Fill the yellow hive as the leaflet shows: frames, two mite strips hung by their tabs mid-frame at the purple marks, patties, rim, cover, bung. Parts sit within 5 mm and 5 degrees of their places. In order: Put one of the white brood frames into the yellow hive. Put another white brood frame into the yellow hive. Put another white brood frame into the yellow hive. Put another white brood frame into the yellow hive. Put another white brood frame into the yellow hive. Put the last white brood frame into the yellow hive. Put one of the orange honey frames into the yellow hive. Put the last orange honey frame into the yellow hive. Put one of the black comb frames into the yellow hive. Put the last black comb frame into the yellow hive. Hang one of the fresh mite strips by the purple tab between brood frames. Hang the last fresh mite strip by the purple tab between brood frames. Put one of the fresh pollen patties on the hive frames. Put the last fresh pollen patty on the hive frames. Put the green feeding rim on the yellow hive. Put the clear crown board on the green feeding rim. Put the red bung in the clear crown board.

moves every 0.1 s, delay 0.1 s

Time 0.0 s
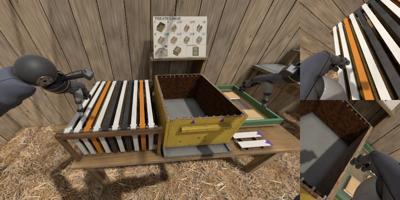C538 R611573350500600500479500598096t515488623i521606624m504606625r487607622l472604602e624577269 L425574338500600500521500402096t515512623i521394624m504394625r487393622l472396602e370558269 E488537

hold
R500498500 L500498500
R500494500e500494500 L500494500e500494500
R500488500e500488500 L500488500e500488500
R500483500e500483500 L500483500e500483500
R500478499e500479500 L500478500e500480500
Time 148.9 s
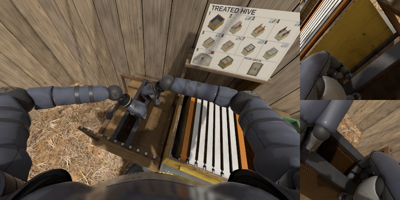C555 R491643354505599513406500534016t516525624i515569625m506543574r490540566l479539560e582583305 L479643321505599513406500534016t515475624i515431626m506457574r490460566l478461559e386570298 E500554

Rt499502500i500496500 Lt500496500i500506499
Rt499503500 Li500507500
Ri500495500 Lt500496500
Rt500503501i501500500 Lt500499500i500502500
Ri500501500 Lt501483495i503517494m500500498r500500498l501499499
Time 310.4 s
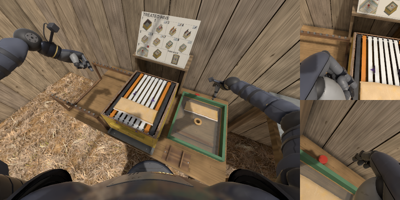C555 R613655380500600500539500592096t515479618i521615619m504615621r487615617l472612597e613579282 L416591363559576474496470405000t521456580i518452625m506457575r490460566l478461560e365556276 E500554

R500523500e499522501 L500524500e500521500
R499522499e500522500 L500522500e500521500
R500520500e500520500 L500519499e500521500
R500520500e500520500 L500520499e500521500
R500520500e500521500 L500521500e500521500
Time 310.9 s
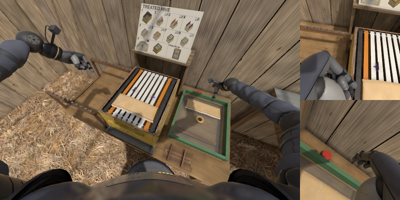C555 R613657380500600500539500592096t515479618i521615619m504615621r487615617l472612597e612580282 L416593363559576473496470405000t521456580i518452625m506457575r490460566l478461560e365557276 E500554

R500520500e500521500 L500520500e500520500
R500521500e500520500 L500520500e500520500
R500520500e500520500 L500519500e500520500
R500520500e500520500 L500520500e500520500
R500520500e500520500 L500520500e500521500
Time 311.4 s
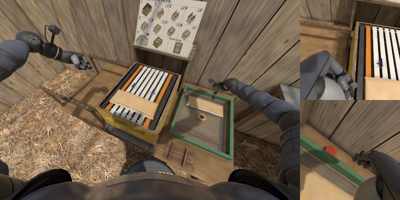C555 R613657380500600500539500592096t515479618i521615619m504615621r487615617l472612597e612580282 L416592363559576474496470405000t521456580i518452625m506457575r490460566l478461560e365557276 E500554

R500520500e500521500 L500520500e500521500
R500519500e501520499 L500520499e500520500
R499521499e500521500 L500521499e500521500
R500519499e500520500 L500519500e500520500
R500519500e500519500 L500518500e500519500
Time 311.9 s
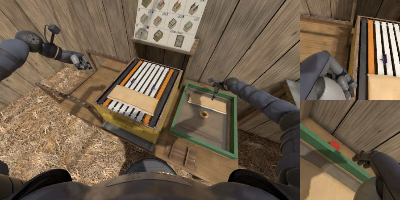C555 R613657380500600500539500592096t515479618i521615619m504615621r487615617l472612597e613580282 L416592363559576474496470405000t521456580i518452625m506457575r490460566l478461560e365557276 E500554

R500519500e501519500 L500518500e500519500
R500517500e501519499 L500517500e500520500
R500512500e502516499 L500513500e500517500
R500506500e501509499 L500507500e499509500
hold
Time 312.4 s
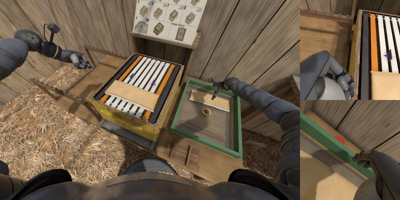C555 R613655380500600500539500592096t515479618i521615619m504615621r487615617l472612597e613579282 L416591363559576473496470405000t521456580i518452625m506457575r490460566l478461560e365556276 E500554

hold
L500501499
hold
hold
R501506500
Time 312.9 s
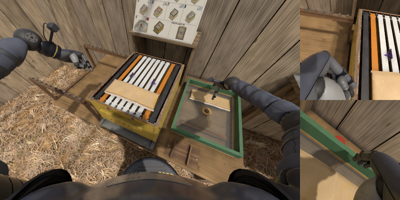C555 R613655380500600500539500592096t515479618i521615619m504615621r487615617l472612597e613579282 L416591363559576474496470405000t521456580i518452625m506457575r490460566l478461560e365556276 E500554

R501512500
R501519500
R500524500
R501526500
R500525500
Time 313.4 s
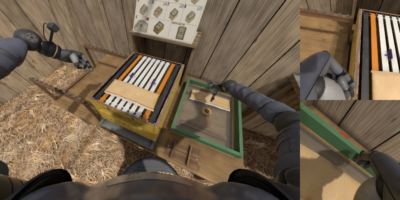C555 R613663380499600500539501592096t515479618i521615619m504615621r487615617l472612597e610583283 L416591363559576474496470405000t521456580i518452625m506457575r490460566l478461560e365556276 E500554

R501522500
R500519500
R500515500
R500512500
hold
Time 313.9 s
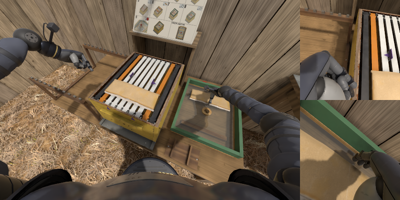C555 R613674380499600500539501592096t515479618i521615619m504615621r487615617l472612597e604589286 L416591363559576474496470405000t521456580i518452625m506457575r490460566l478461560e365556276 E500554

hold
L500500500
R500500500t500503502i500494503m500495503r501494503l500490507
Rt500504503m500494503
Ri500494503m500494503r500494503
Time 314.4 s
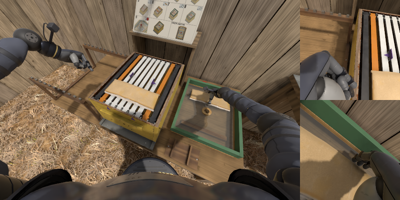C555 R613675380500600500539500592096t515481619i521611621m504613622r488612619l471607601e603590286 L416591363559576474496470405000t521456580i518452625m506457575r490460566l478461560e365556276 E500554

Rt500505503i500496503m500494503r500495502l501497502
R500501499t500505502i500496502m500494502r500495501l501496502
Rt500507503i500496502m501493502r500496501
Rm501493501r500494500
Rt500499500i500497501r500495500l500498501
